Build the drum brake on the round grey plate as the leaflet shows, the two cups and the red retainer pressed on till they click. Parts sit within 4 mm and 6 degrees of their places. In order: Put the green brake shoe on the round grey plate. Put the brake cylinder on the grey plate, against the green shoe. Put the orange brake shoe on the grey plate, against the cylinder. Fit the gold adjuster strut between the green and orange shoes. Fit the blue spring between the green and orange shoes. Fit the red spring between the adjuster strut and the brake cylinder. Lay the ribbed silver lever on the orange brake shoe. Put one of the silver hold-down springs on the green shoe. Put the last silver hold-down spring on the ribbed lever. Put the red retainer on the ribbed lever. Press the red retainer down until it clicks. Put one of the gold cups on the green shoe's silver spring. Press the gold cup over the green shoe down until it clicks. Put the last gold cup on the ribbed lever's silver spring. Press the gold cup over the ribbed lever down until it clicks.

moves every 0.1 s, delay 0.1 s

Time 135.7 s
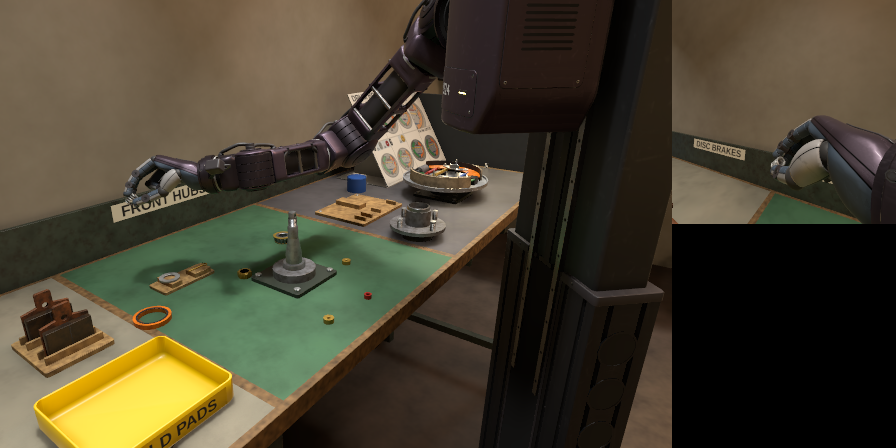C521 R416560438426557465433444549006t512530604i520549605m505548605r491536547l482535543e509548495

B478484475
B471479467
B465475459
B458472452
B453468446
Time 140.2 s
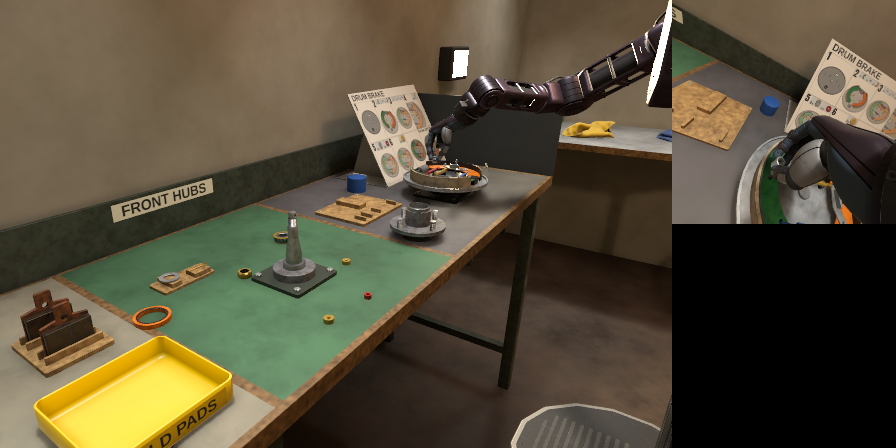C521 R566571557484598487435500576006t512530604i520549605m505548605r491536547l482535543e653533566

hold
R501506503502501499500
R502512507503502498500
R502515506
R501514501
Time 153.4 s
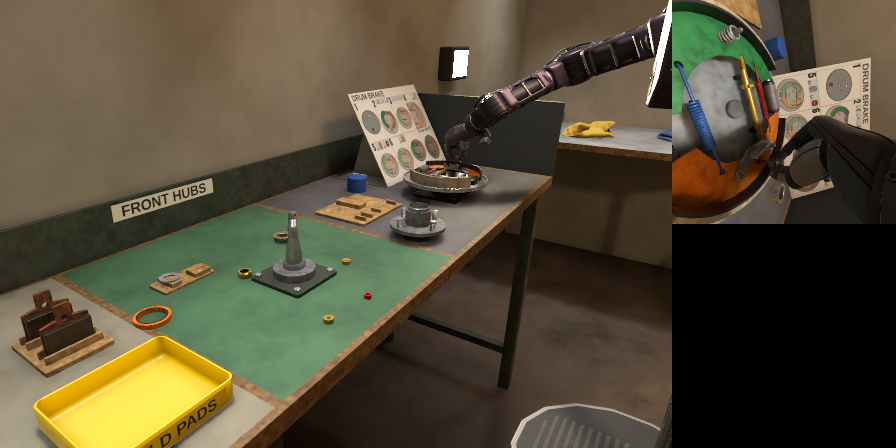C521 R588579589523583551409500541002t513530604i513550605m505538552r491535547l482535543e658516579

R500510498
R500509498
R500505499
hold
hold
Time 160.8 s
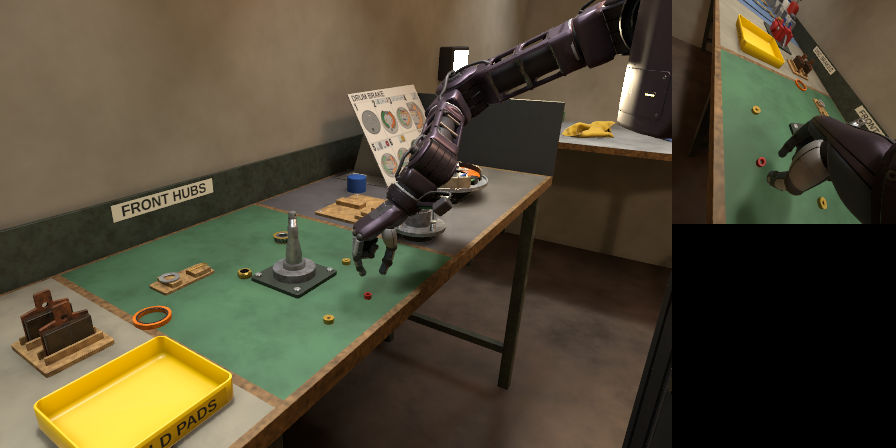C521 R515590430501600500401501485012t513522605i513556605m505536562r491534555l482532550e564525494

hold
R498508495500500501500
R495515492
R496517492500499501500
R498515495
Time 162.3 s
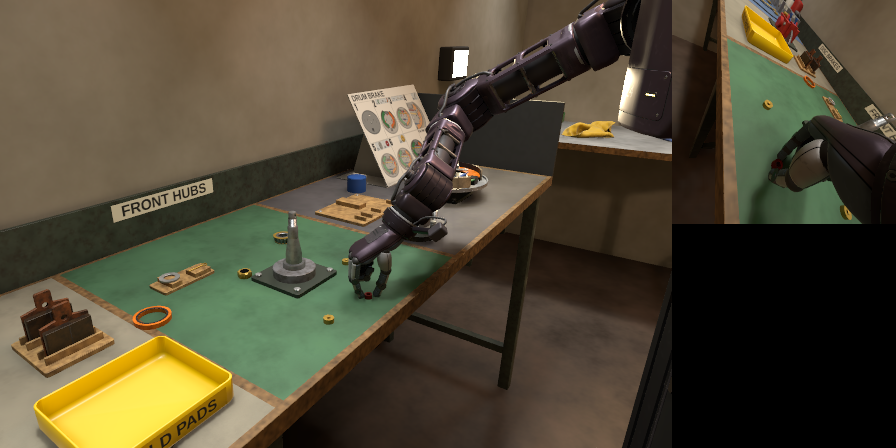C521 R513599428499600500401499484005t512526605i513551606m505536562r491534555l482532550e564530489

Rt500506500i501493500
Rt501505498i501495498
Rt501509496i502491496m500500498r500500498l500501499
R500501500m500500497l501500498
R500497500t501512497i501491497r500500497l501500498
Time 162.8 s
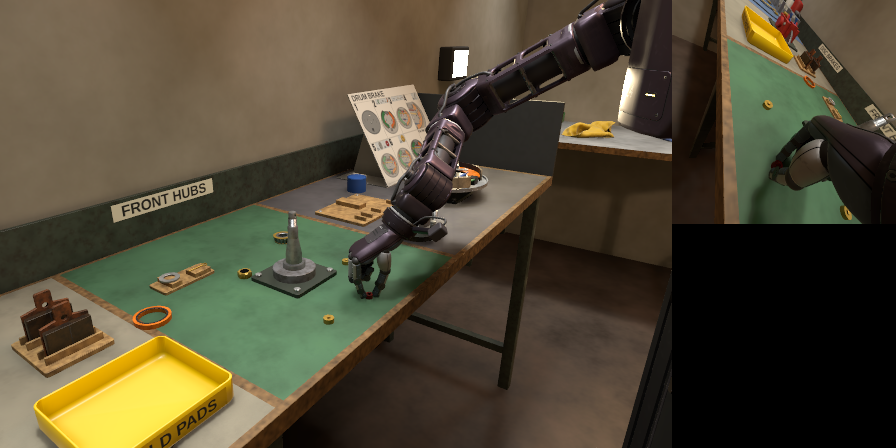C521 R513599428499600500401499484002t513527604i514548605m505536560r491534554l482533549e564530489

R501492499m500500497l501500498e497493502
R501489499t501509498i501493498r500500498l500500498
R501490499t501507498i501493498m500500498r500501498
R500493499l500501499
Ri501492498
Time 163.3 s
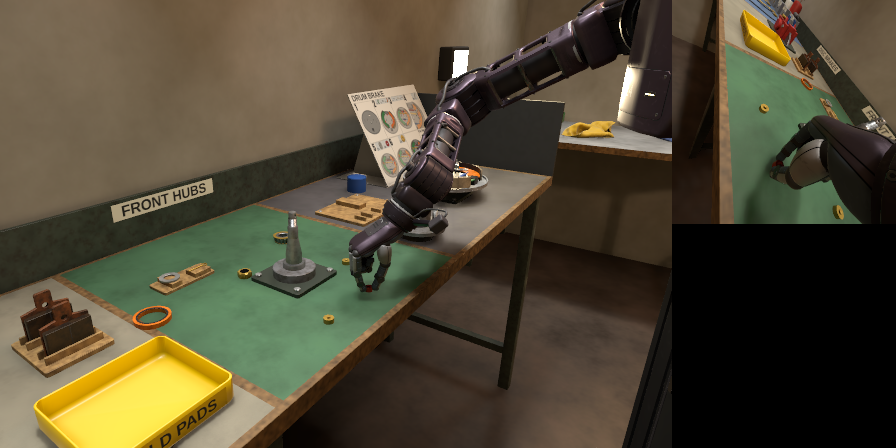C521 R513596428499600500401499484002t512529605i513549606m505537557r492534551l482533546e563528490

hold
hold
hold
R501492506498501507500
R501483514495502515500
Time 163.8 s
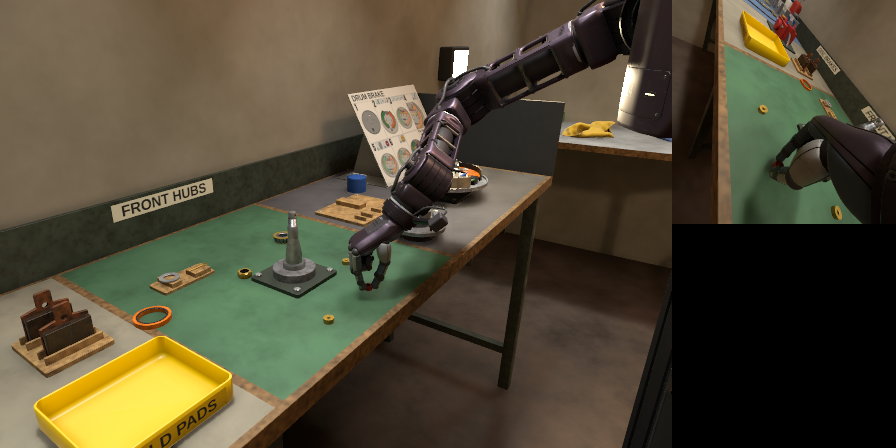C521 R513595428499600500401499484002t512528605i513549606m505536557r492534551l482534546e563528490

R502472526493502524500
R503463535492502529500
R504456541492503533500t501508498e547498542
R503455541492503534500i501491497e547496536
R503459539492503533500t502509498i502490497m500501499r500501499e545498528
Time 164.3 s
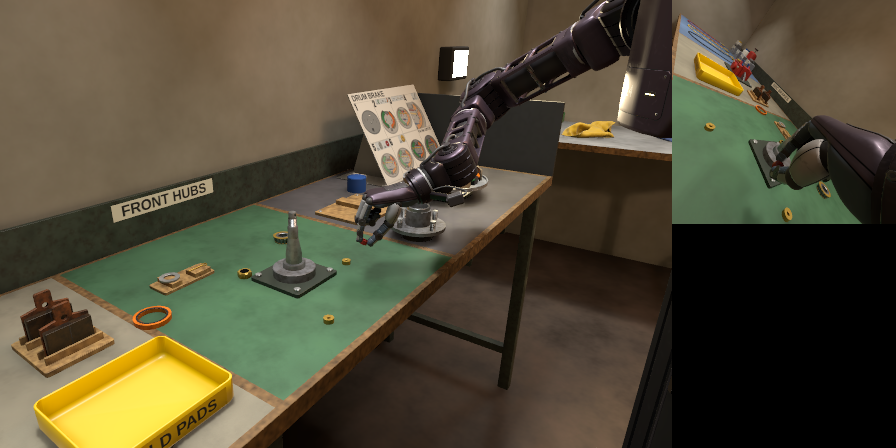C521 R512575446449585488415448493002t512528605i513549606m505536557r492534551l482534546e584528510

R504465536493503531500t502510497i502489496m500501498l500501499e539500520
R504477527495502526500r500501498e527502511
R503487517496501519500t501510497m500500498l500501499
R501495507498500511500i501491497l500500499
Rt501509498i501492498
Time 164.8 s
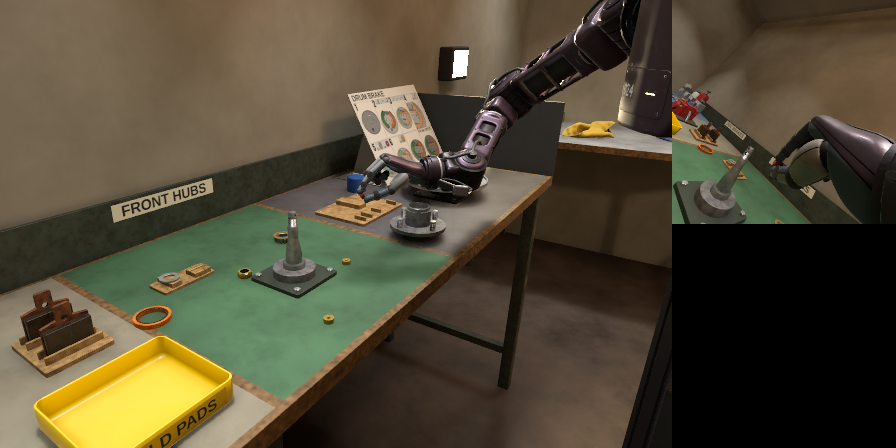C521 R513564458421559484440420500002t513528605i514548606m505537555r492536549l482535545e596528515

Rt501507498i501494498m500500501
R500500499r500499501l501499501
Rm500500502
Rr500499502
B500499500
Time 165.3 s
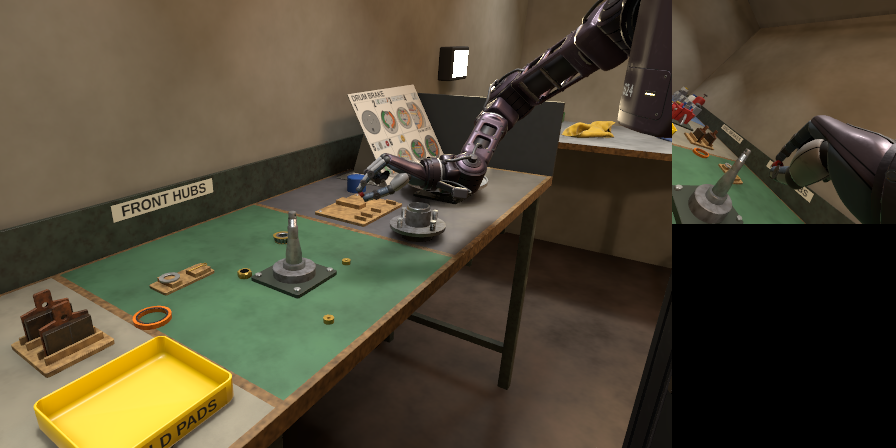C521 R513564458420557484442419500002t513528605i514548606m506537556r492535550l482534545e596529515

B499495498
B497488495
B495479491
B494470487
B492462483
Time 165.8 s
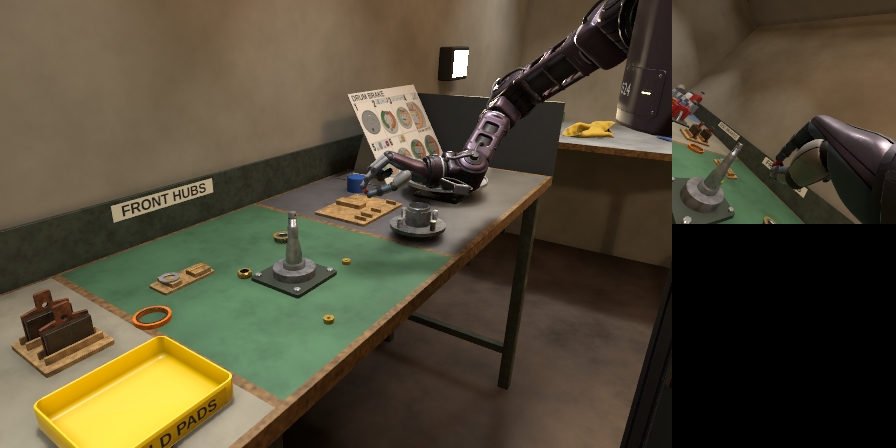C521 R517564468420558486442419501002t513528605i514548606m506537556r492534551l482534545e602529524

B490456481
B488450479
B487446477
B487443475
B486441474
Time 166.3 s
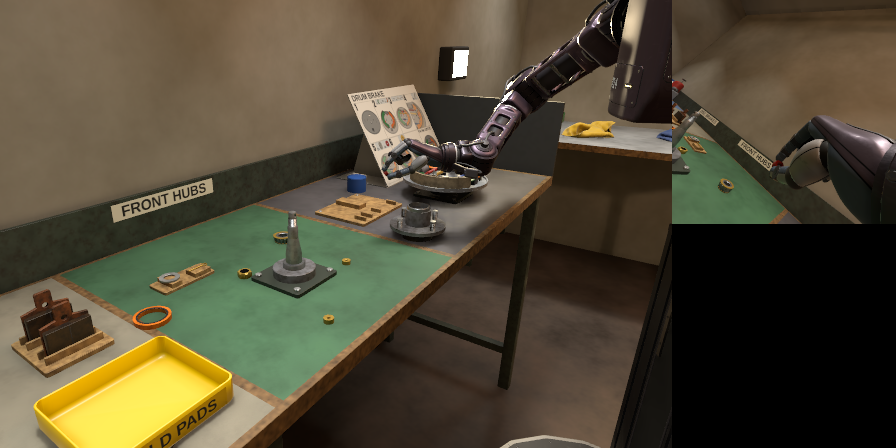C521 R532564504419557492442419506002t513528605i514548606m506537556r492534551l482534545e621529552

B486439473
B486440474
B487443475
B487445476
B488450478
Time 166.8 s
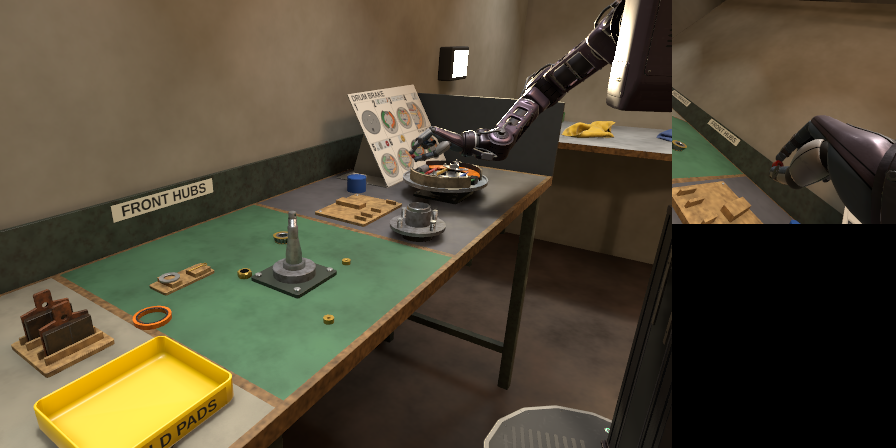C521 R551564539418557499443419511002t513528605i514548606m506537556r492534551l482534545e641529576

B490456481
B492463484
B493470487
B495478490
B497487494
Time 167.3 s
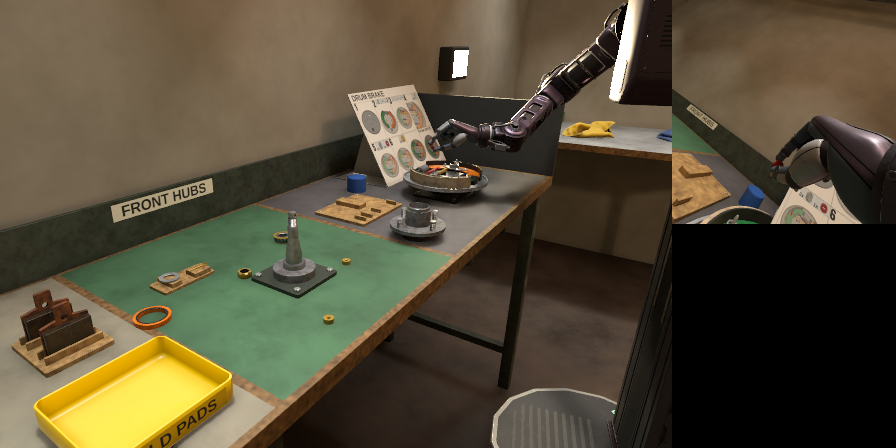C521 R566564564418557504444419515002t513528605i514548606m506537556r492534551l482534545e660529597

hold
hold
R500500504500501492500 B500500500
R503501512499501484500
R508503523498502476500
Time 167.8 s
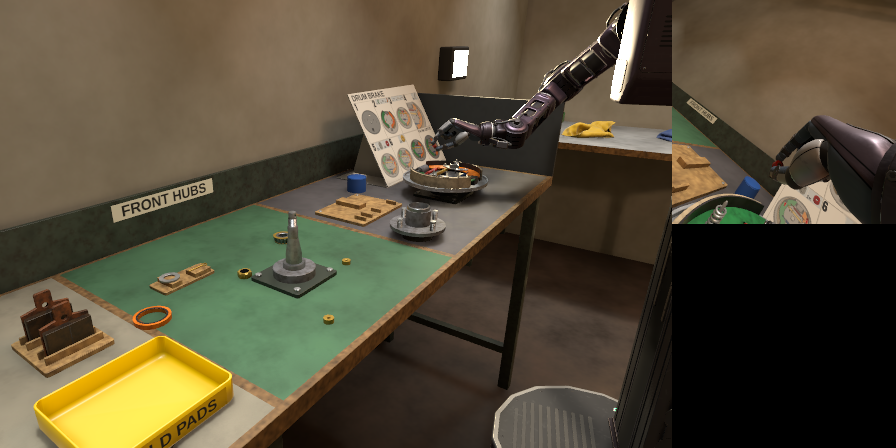C521 R568564567423563505438423516002t513528605i514548606m506537556r492534551l482534545e663528600

R511506529498502470500
R512509533498502465500
R513511534497502464500e497458513
R513512532496502466500t502508498i501492498l500500501e492464509
R512512529496502468500t502509498i501491497
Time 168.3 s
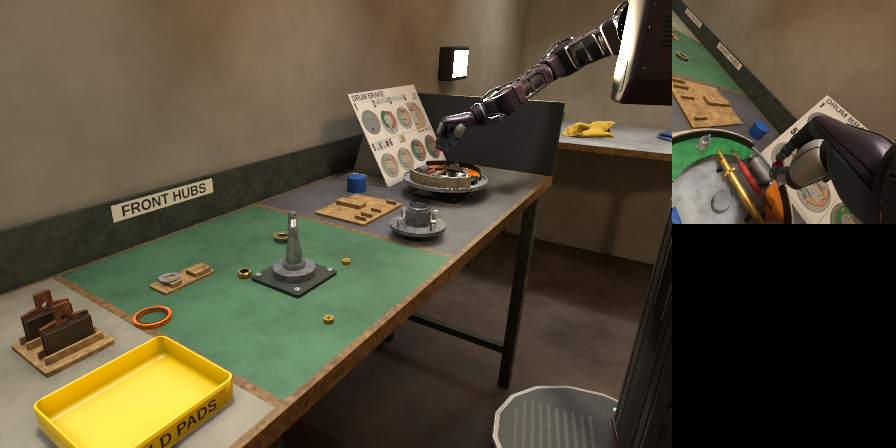C521 R576570585472596503406472521002t513528605i514549606m506537556r492534551l482534545e664507608

R509512519497502475500i501490497r500501499l500501500
R506510510498501483500t501510497m500500499l500501499
R503508504499501490500t501509497i501491497r500501498
R501504502500500495500t501507498i501493498r500500499
R501501500500500498500m500500501
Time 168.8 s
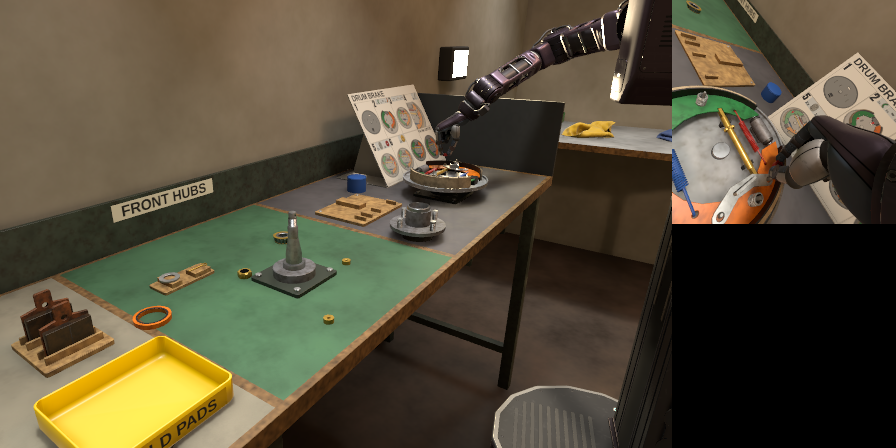C521 R579575591499600500403499524002t513528605i513548606m506537556r492535549l482534545e659503608

R501500499r500499501l500499501
hold
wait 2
R502505503
R504510506500501500500
R504513505
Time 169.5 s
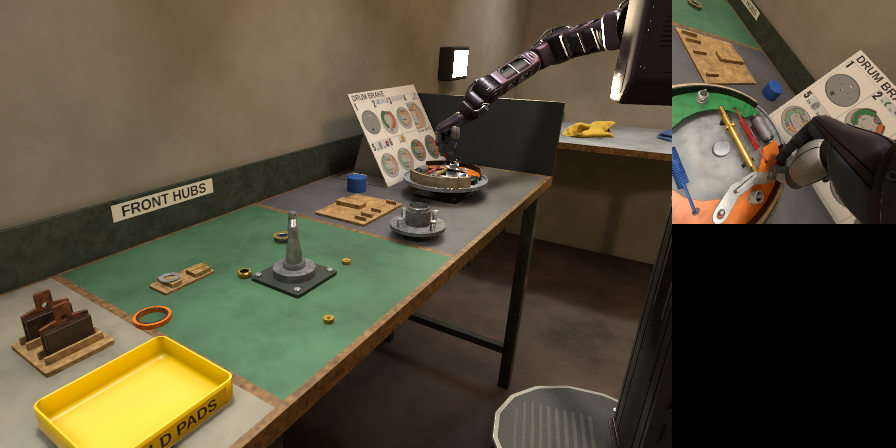C521 R580577592500600500403500524002t513528605i513549606m506537557r492534550l482533546e660503608

R502513502
R500512499
R500510499
R500506499
Rt499506499
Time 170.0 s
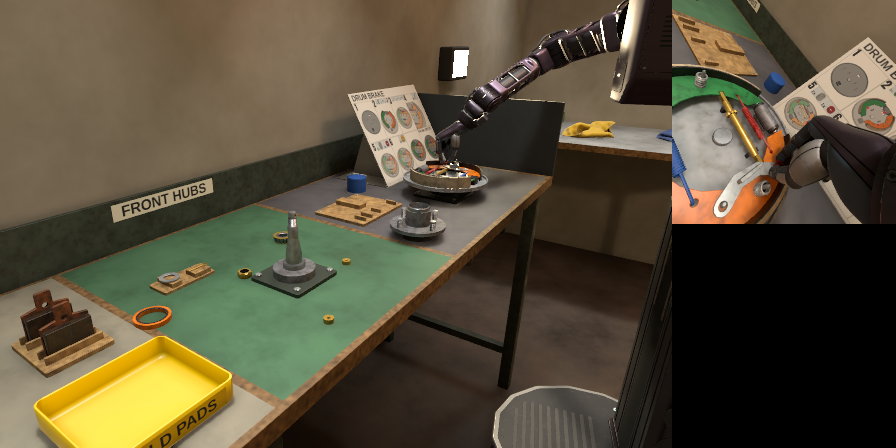C521 R581583593500600500403500524001t514529605i513548606m506537557r492534550l482533546e659506608

R501500499
hold
hold
Rt500503499i501496499
Rt501500500i500499500
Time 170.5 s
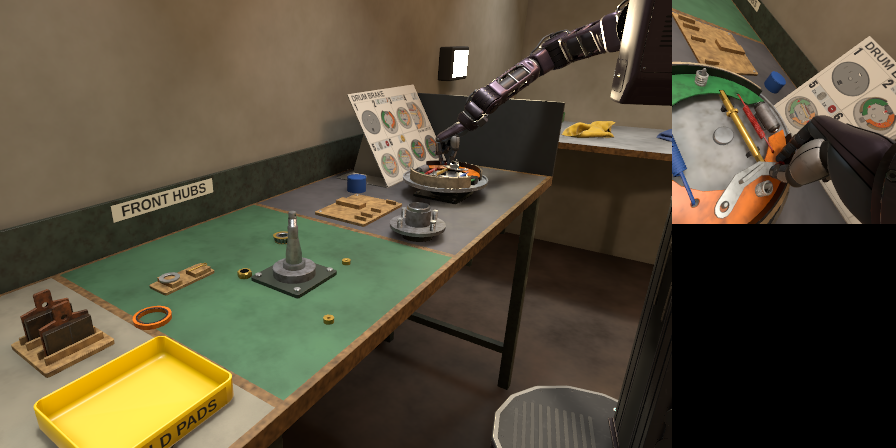C521 R581583593500600500403500524001t513529605i513548606m506537557r492534550l482533546e659506608

Rt500498500i500502500
Rt500496500i499504500
Rt499492500i499508499m500500501r500500501l500500501
Rt499492499m500499503r500499502
Rt500497499i500504499m500499503r500499503l500500501
Rt500501500i500500499m500499503l500500501
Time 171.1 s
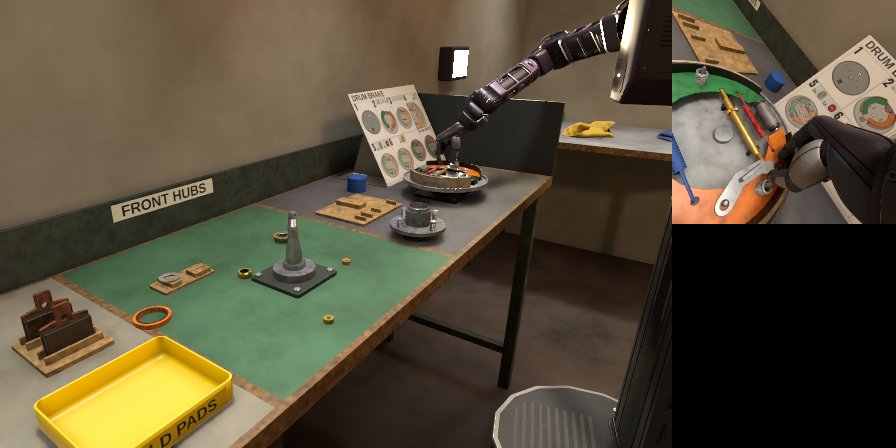C521 R581583593500600500403500524012t513522605i512556605m506537559r492534552l482533547e659506608

R500497499t500502500i500499500m500500502r500500502l500500501
R500494499m500500502r500500502l501499503
R500492500
R500491501l500500501
R500493501l500500501
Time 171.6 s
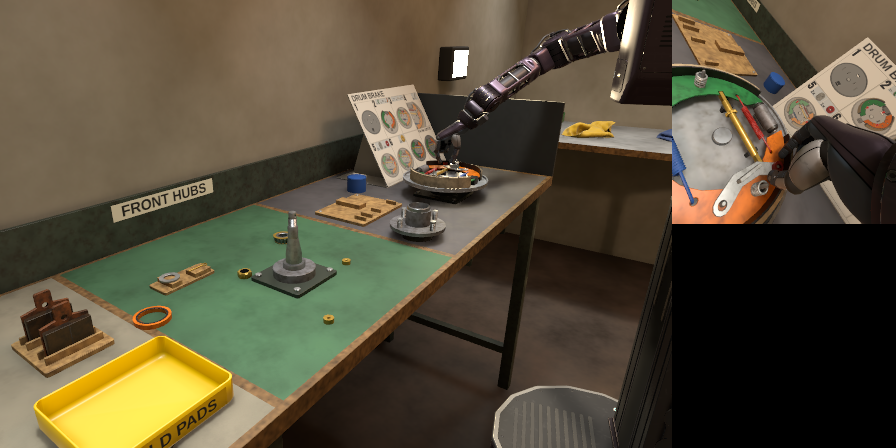C521 R581581594500600500403500524009t513524604i513555605m506536562r492533555l482532550e660505608

R500496500501500500500
hold
hold
R500500499t500505500i501495500
hold
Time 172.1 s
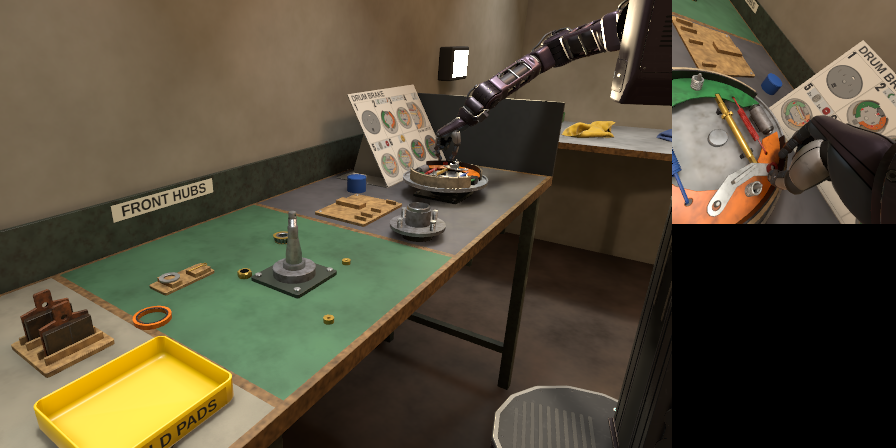C521 R581579594500600501403500524008t513525604i513554605m506536562r492533555l482533550e660504608

Ri501495500
R500500499t500504500i500495500
Rt500504500i500495500
Rt500504500i500494500
Rt500505500i501494499
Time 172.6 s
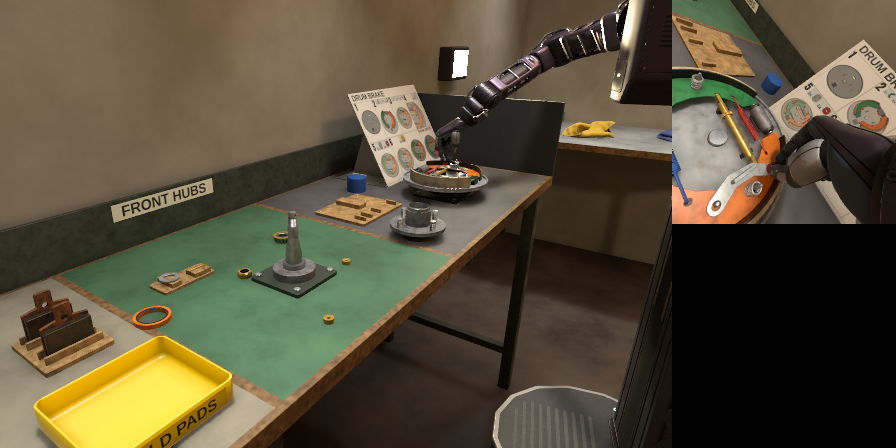C521 R581580594500600500403500524000t513532605i513546606m506536562r492533555l482533550e660504608

Rt500505500
Rt500503500
R500500499t500504498i501494498m500500499l500500499
R500501499t500504498m500500498r500501498l501500498
Rt500504498m500500497r500500498
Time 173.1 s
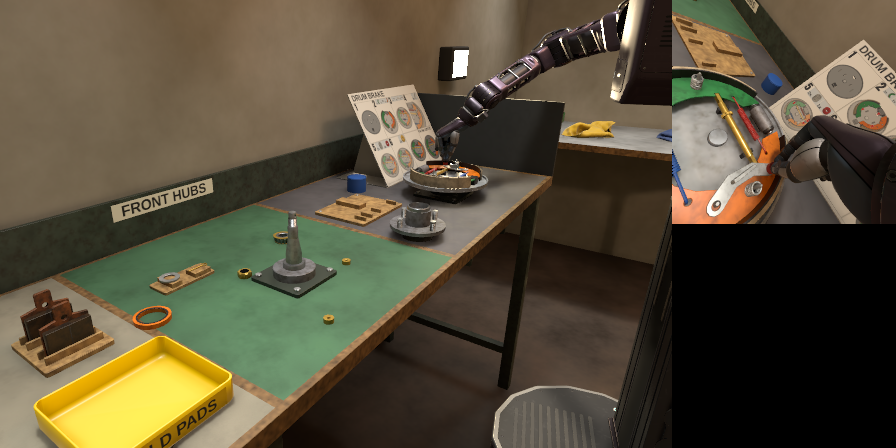C521 R581580594500600500403500524000t513534604i514543605m506536561r492534555l482533549e660505608

Rr500500498l501500498
R500500499m500500498r500500498
R500502499l500501499
R500505499m500500499l500501499
R500508499r500501499
R501511499t501507498i501494498
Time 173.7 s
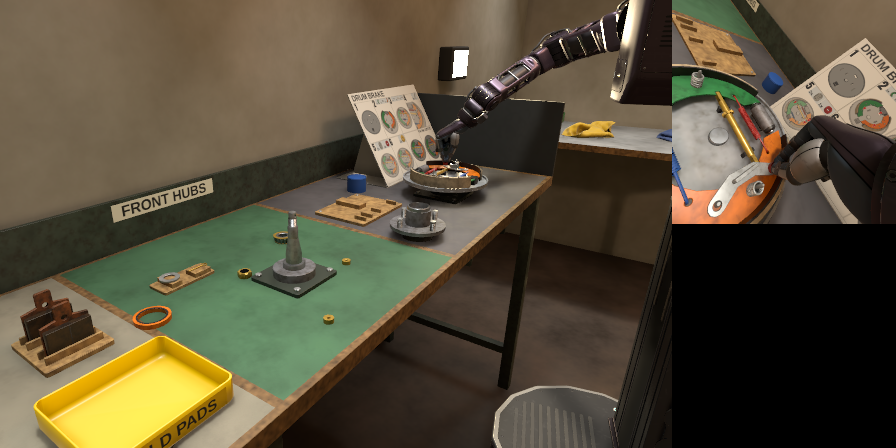C521 R580581594500600500403500524000t513533604i514542605m506536558r492534552l482533547e660505608

R501514499t501512496i502490496m500501499r500501499l500500499
R501518499t502513495i502488495m500500498r500500498l500500498
R501520499m500500497
R501522499r499500498l500500498
R501523498m500500498r499501498l500501498
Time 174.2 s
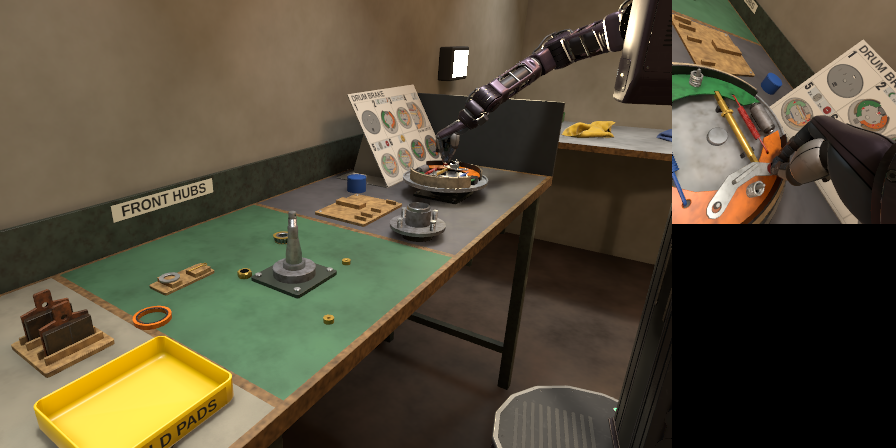C521 R580581594498600501403498525000t513533604i516541605m506537556r492534550l482534545e659506608

R501523498499500497500m500501498
R496502502500500500500
R496502502500500500500
R496503501r500501499
Rt501515495
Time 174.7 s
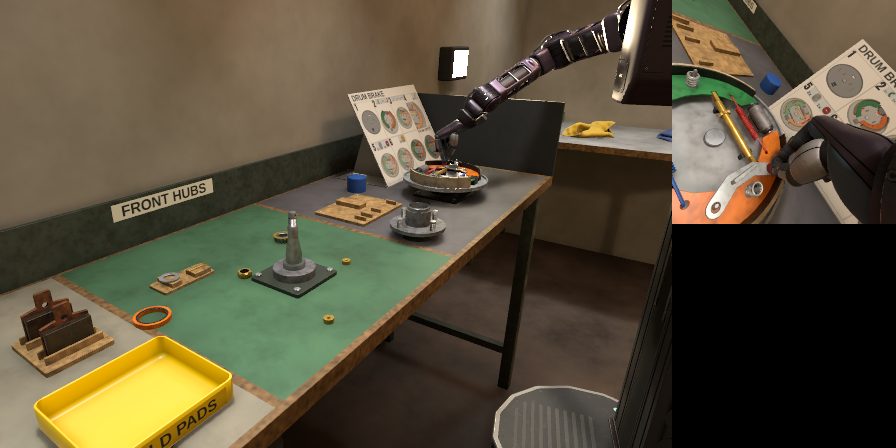C521 R579581595498600501403498525000t513531605i517538604m506538553r491535548l482535543e659506608

hold
hold
R499502499
R500501499i500492496
R500500499t501513495
R501499499500500499500t501510496i499494497
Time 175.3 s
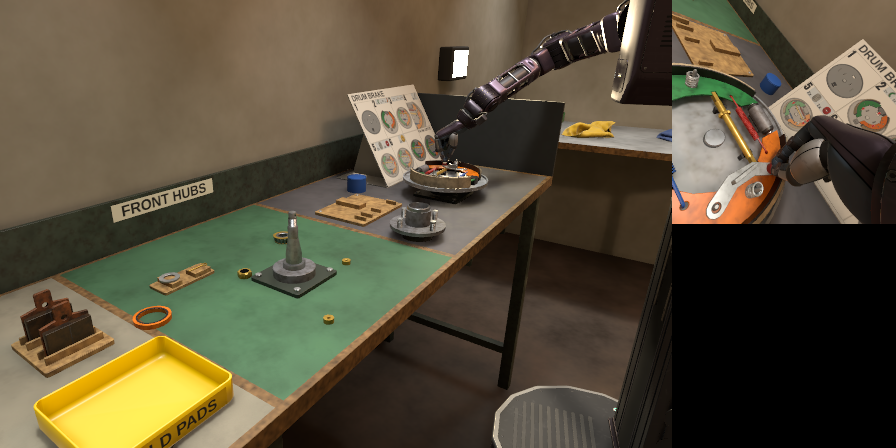C521 R580581595498600501403498525000t512532604i518539604m506538553r491536547l482535543e659506608

R503498498499500498500t501508497i497496498
R504497497499500498500t501507498i497496498
Rt501500500i498501500m500499503r500500501l500500502
R501498498t501493501i498511501m500499507r500498506l500499503
Rt501490500i498514500m500500507r500498507l500499504
